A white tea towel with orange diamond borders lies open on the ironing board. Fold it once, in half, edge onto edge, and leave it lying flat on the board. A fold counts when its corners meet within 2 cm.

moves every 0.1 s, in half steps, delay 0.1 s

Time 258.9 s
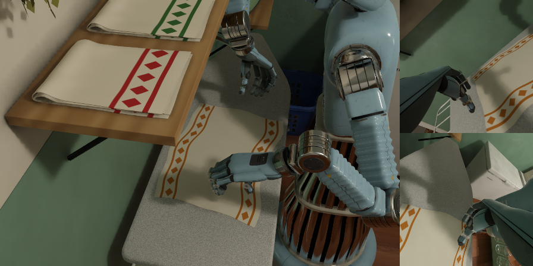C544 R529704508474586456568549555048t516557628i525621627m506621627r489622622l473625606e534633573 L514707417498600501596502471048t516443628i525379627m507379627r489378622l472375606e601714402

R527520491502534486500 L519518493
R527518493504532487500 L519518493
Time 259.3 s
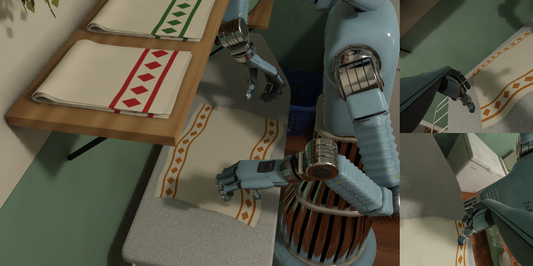C544 R535709507473590466585540536048t516557628i525621627m506621627r489622622l473625606e533636573 L518711415498600501596502470048t516443628i525379627m507379627r489378622l472375606e606716405

R525516493506532485500 L512516495
R523516492506532485500 L512516495
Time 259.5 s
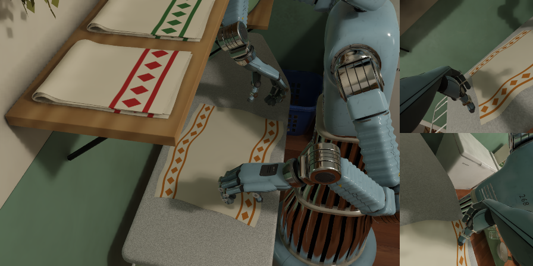C544 R538711506474592471590534526048t516557628i525621627m506621627r489622622l473625606e533638574 L519713415498600501595502470048t516443628i525379627m507379627r489378622l472375606e609717407

R521516491506530485500 L509516496
R523516494506530485500 L507516498
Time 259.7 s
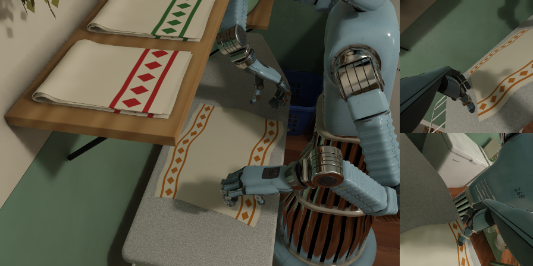C544 R541713505476594476595528515048t516557628i525621627m506621627r489622622l473625606e533640574 L520715414498600501595502470048t516443628i525379627m507379627r489378622l472375606e610718408

R521516493506528485500 L507516498500502500500
R521516493506528485500 L507514498
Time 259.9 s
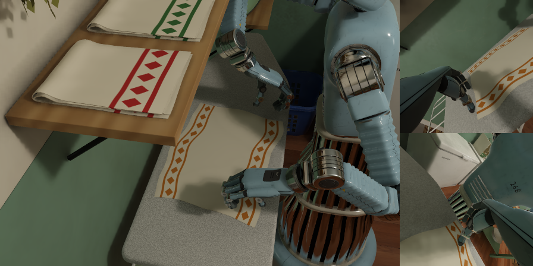C544 R544715505479596482597522505048t516557628i525621627m506621627r489622622l473625606e532642575 L521717414498600501595502469048t516443628i525379627m507379627r489378622l472375606e612719410

R519516493508528486500 L504512499
R518514495508526486500 L502512499
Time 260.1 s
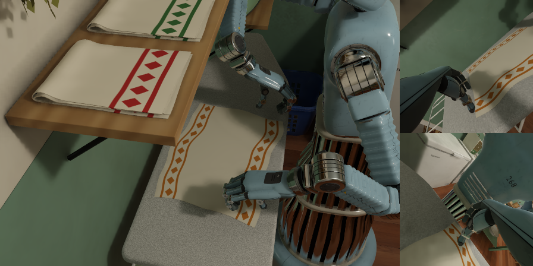C544 R546717504484598488598516492048t516557628i525621627m506621627r489622622l473625606e532644575 L522719414498600501595502469048t516443628i525379627m507379627r489378622l472375606e613720411

R518514495508526486500 L502510501e501510513
R516514494510526486500 L502508501
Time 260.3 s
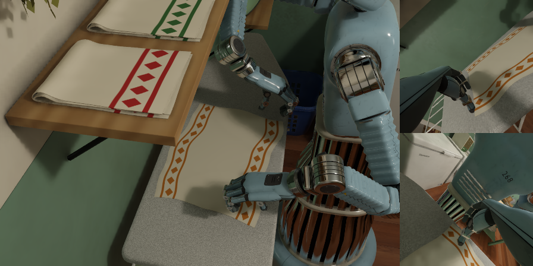C544 R548718503487599492598512485048t516557628i525621627m506621627r489622622l473625606e532645576 L522720413498600501595502469048t516443628i525379627m507379627r489378622l472375606e614720412

R514512494508524486500 L500506500
R512510495507518490500
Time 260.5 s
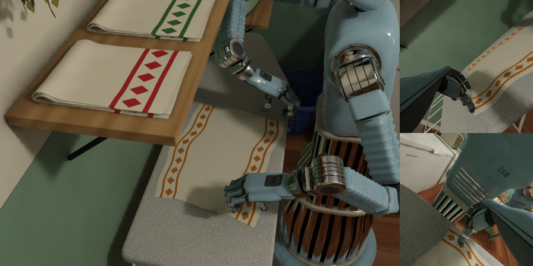C544 R550720503492600497597507476048t516557628i525621627m506621627r489622622l473625606e532647576 L522721414498600501595502469048t516443628i525379627m507379627r489378622l472375606e613721413

R509506498504512493500 L502502501
R507504498504508495500
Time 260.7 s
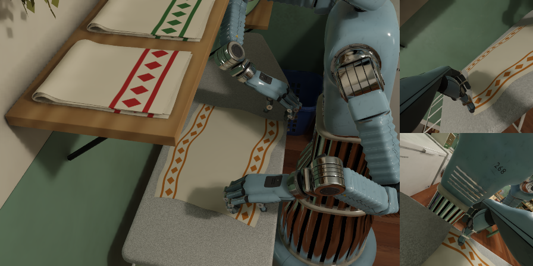C544 R551721503495600500595504470048t516557628i525621627m506621627r489622622l473625606e532648577 L522721413498600501595502469048t516443628i525379627m507379627r489378622l472375606e613721413

hold
R500502500501502498500
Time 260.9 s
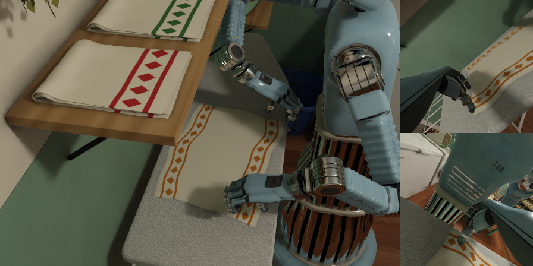C544 R552721502497600501594503467048t516557628i525621627m506621627r489622622l473625606e532649577 L522721413498600501595502469048t516443628i525379627m507379627r489378622l472375606e614721414

L500500500
hold
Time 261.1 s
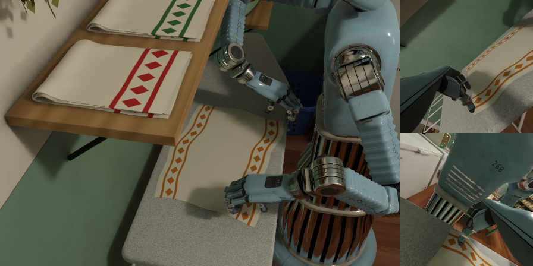C544 R552722502498600501594502466048t516557628i525621627m506621627r489622622l473625606e532649577 L522721413498600501595502469048t516443628i525379627m507379627r489378622l472375606e614721414

hold
R502510501 L500510500
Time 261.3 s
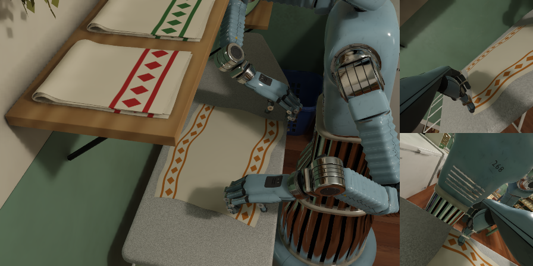C544 R552722502498600501594502467048t516557628i525621627m506621627r489622622l473625606e532649577 L522721413498600501595502469048t516443628i525379627m507379627r489378622l472375606e614721414

R502528501 L500530500
R499542502 L500542500
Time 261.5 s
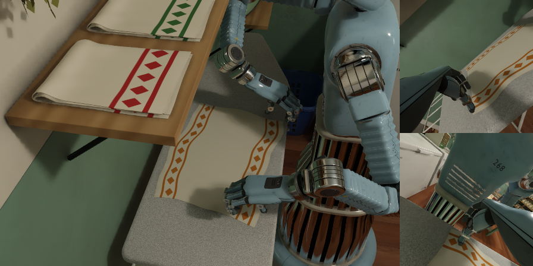C544 R552723502498600501594502467048t516557628i525621627m506621627r489622622l473625606e532650577 L522723413498600501595502469048t516443628i525379627m507379627r489378622l472375606e614722414

R500544500 L500544500
R502538501 L500538500
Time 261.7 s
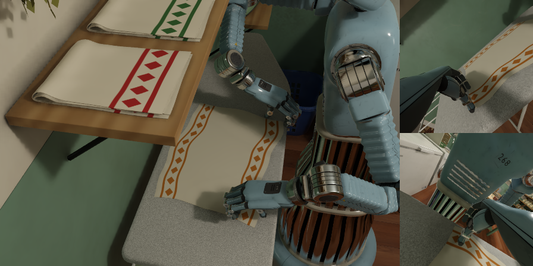C544 R552728503498600501594502467048t516557628i525621627m506621627r489622622l473625606e531653576 L522728413498600501595502469048t516443628i525379627m507379627r489378622l472375606e615723417

R502528501499500502500 L500528500
R502516501 L499514502
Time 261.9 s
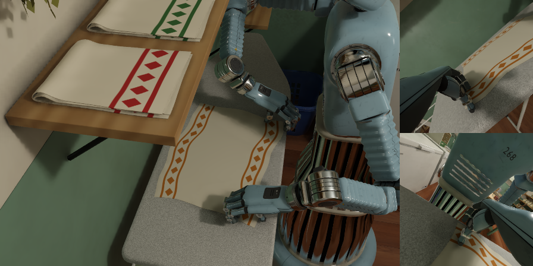C544 R552732503498600501594502467048t516557628i525621627m506621627r489622622l473625606e531655575 L522732413498600501595502469048t516443628i525379627m507379627r489378622l472375606e616724420

L502506501
L500506500500502500500
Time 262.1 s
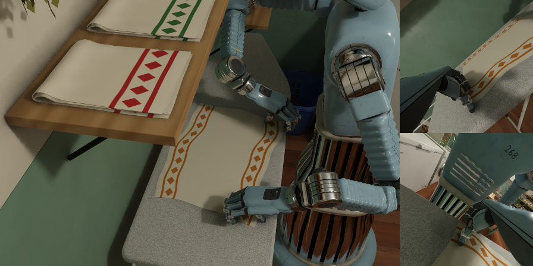C544 R552733502498600501594503467048t516556628i525620627m506621627r489622622l473625606e531656575 L522733413497600501595503469047t516443628i525379627m507379627r489378622l472375606e617725421

Ri500501501m500501500
Ri500499501m500499500r500499500l500499500 Li500501500m500501500r500501500l500502500
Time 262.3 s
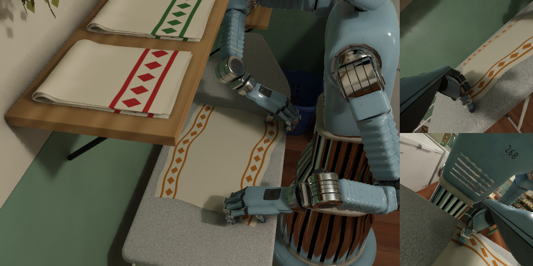C544 R552733502498600501594503467048t516556628i525620627m506621627r489622622l473625606e531656575 L522733413497600501595503468047t516443628i525379627m507379627r489378622l472375606e617725421

R498508501t500501500r500493500l500493500 L499506502r500507500l500506500
R495508503t500504500i500497500 L498506501t500497500i500503500m500501500l500506500
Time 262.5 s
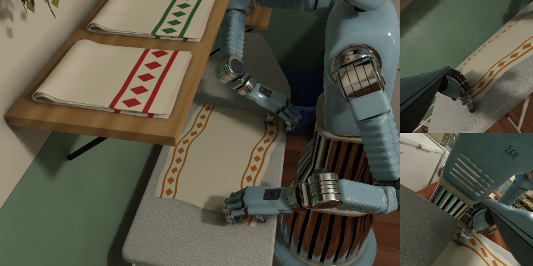C544 R552733502498600501594502467047t516557628i525620627m506620627r489620622l473623606e531656575 L522733413497600501595503468047t516443628i525380627m507379627r489380622l472378606e617725421

R493506502t500506500i500495500m500498500 L495506503t500494500i500504501m500502500
R491506504t500508500i500493500m500497500 L493506502t500492499i500506500m500503500
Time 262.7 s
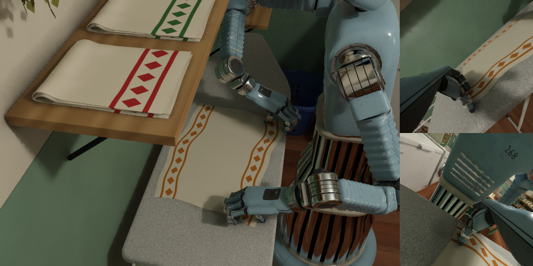C544 R552733503498600501594503467044t516558628i525619627m506620627r489616622l473618606e531656575 L521733413497600501595503468046t516443628i525381627m507380627r489384622l472381606e616725420

R493506504r500498500l500498500 L493506502i500504500m500502500l500501500
R493506502t500507499i499495500m500496500r500497500l500497500 L495506503t500492499i500505500m500503500r500502500l500503500
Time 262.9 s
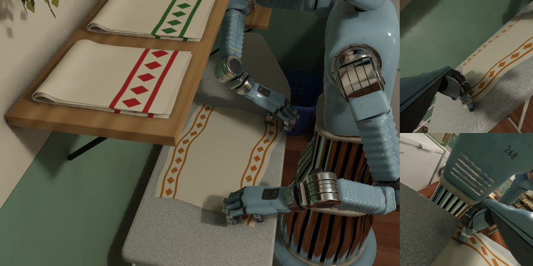C544 R551733503497600501594503467039t516561628i525616627m506618627r489615622l473618606e531656575 L520733414497600501595503468040t516439627i525383627m506382627r489384622l472382606e616725420

R493506502t501507499i499496500m500496500r500497500l500497500 L495506503t500492499i500506500m500504500r500505500l500505500
R493506502t501507499i500496500m500496500r500497500l500497500 L493506502t501492499i500507500m500504500r500505500l500505500
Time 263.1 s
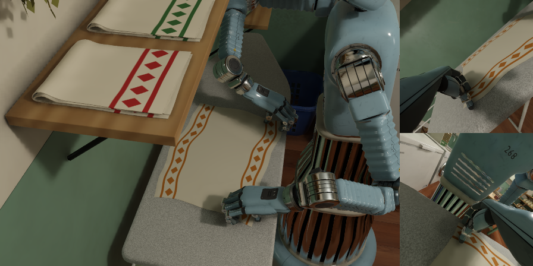C544 R550733503497600501594503467034t516564627i524613627m506616627r489613622l473616606e531656576 L520733414497600501595503468034t516435627i525385626m506384627r489386622l472383606e616725420

R493506502t501507499i500495500m500495500r500496500l500496500 L495506503t501493499i500507500m500505500r500505500l500505500
R495506503t500508499i500493500m500493500r500493500l500493500 L495506503t500493499i500507500m500505500r500505500l500505500
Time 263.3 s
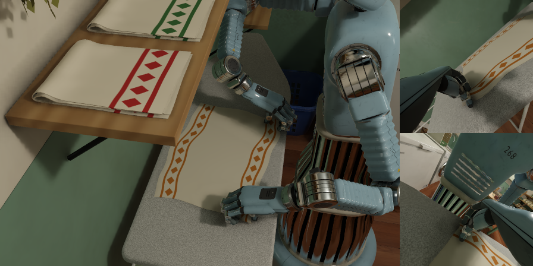C544 R550733503497600501594503467029t516567627i524611626m506614627r489612622l472614606e531656576 L519733414497600501595503468026t516431626i525389626m506387626r489389622l472387606e615725420

R495506503t500508499i500493500 L495506503i500507500m500504500r500505500l500505500
R493506502t500507499i500495500m500495500r500495500l500495500 L495506503t500496499m500504500r500504500l500504500
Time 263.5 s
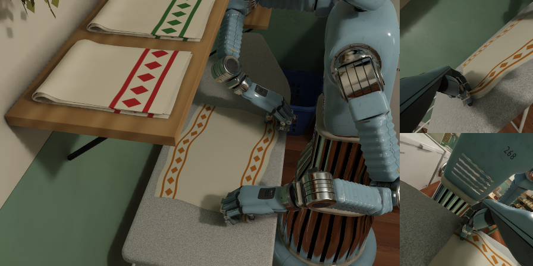C544 R549733504498600501594503467019t516572626i524606626m506610627r489607622l472609606e531656576 L518733415497600501595503468018t516426626i525392626m506391626r489393623l472391606e614726420

R493506502t501506499i500496500m500496500r500496500l500497500 Lt500497500i499505501r500503500l500503500
R493506504m500496500r500496500l500497500 L498506501t500497500m500502501r500503500
